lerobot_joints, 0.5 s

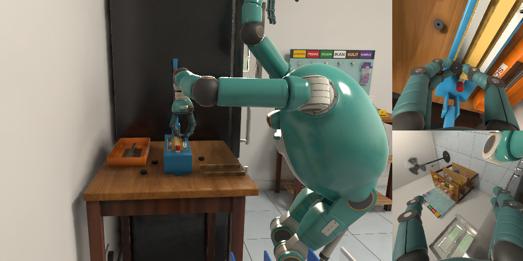R joints 160 -4 41 79 2 115 26, 119 -243 624, -49 -50 -71, 70 26 -66, 126, tips 0 -75 146, 12 74 147, -12 74 147. L joints 110 39 -67 85 -90 96 103, 529 21 99, 0 0 -100, 84 54 0, 15, tips 0 16 145, 12 -16 146, -12 -15 146. Torso joints 393. Base. Camera 307 1211 381, 13 -97 -21, -99 -14 1
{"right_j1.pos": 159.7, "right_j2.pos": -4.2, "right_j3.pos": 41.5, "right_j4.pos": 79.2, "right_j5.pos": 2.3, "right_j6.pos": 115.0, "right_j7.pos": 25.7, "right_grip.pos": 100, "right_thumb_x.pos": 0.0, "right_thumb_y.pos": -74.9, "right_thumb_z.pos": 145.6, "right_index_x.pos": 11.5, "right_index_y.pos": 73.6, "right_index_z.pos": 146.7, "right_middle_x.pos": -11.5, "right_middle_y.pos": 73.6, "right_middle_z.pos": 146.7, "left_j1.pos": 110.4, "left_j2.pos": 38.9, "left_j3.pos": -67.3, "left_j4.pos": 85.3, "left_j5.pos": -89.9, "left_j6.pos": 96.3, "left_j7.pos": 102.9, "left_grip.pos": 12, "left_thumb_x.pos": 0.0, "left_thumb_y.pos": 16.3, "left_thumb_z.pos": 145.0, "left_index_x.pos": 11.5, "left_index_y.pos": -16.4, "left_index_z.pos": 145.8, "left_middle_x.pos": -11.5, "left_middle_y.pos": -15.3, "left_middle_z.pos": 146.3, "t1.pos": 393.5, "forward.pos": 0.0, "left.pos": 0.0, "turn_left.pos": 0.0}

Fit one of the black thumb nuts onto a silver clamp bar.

{"right_j1.pos": 159.7, "right_j2.pos": -4.2, "right_j3.pos": 41.5, "right_j4.pos": 79.1, "right_j5.pos": 2.4, "right_j6.pos": 115.0, "right_j7.pos": 25.7, "right_grip.pos": 100, "right_thumb_x.pos": 0.0, "right_thumb_y.pos": -74.9, "right_thumb_z.pos": 145.6, "right_index_x.pos": 11.5, "right_index_y.pos": 73.6, "right_index_z.pos": 146.7, "right_middle_x.pos": -11.5, "right_middle_y.pos": 73.6, "right_middle_z.pos": 146.8, "left_j1.pos": 110.5, "left_j2.pos": 38.4, "left_j3.pos": -67.4, "left_j4.pos": 85.0, "left_j5.pos": -90.2, "left_j6.pos": 96.3, "left_j7.pos": 34.9, "left_grip.pos": 0, "left_thumb_x.pos": 0.0, "left_thumb_y.pos": 3.3, "left_thumb_z.pos": 139.7, "left_index_x.pos": 11.5, "left_index_y.pos": -5.7, "left_index_z.pos": 142.1, "left_middle_x.pos": -11.5, "left_middle_y.pos": -4.6, "left_middle_z.pos": 142.6, "t1.pos": 393.4, "forward.pos": 0.0, "left.pos": 0.1, "turn_left.pos": 0.0}
